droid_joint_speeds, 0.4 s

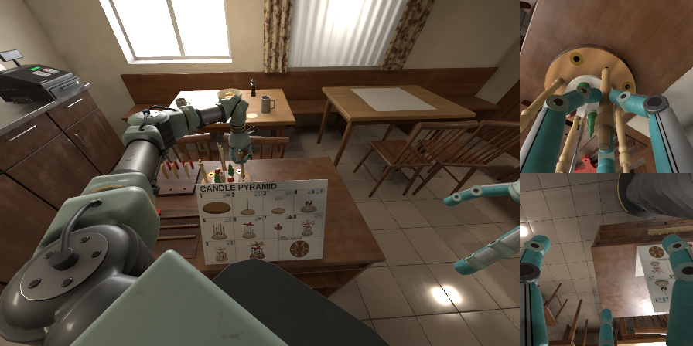R joints 105 45 -75 116 -120 138 114, 402 -204 391, 0 0 -100, 0 100 0, 142, tips 0 -82 147, 71 41 147, -71 41 147. L joints 85 54 -90 72 -124 102 -91, 556 438 167, 0 0 -100, 22 -98 0, 13, tips 0 13 145, 13 -7 146, -13 -7 145. Torso joints 449. Base. Head 33 44. Camera 96 45 668, 60 39 -70, 54 -84 0

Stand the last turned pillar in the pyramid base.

[0.00, 0.00, 0.00, 0.00, 0.00, 0.00, 0.00, 0.00, 0.000, 0.000, 0.000, 0.000, 0.000, 0.000, 0.000, 0.000, 0.000, -0.01, -0.02, -0.01, -0.01, -0.01, 0.00, 0.01, 1.00, 0.000, 0.000, 0.000, 0.000, 0.000, 0.000, 0.000, 0.000, 0.000, 0.000, 0.000, 0.000, 0.000, 0.00, 0.00]
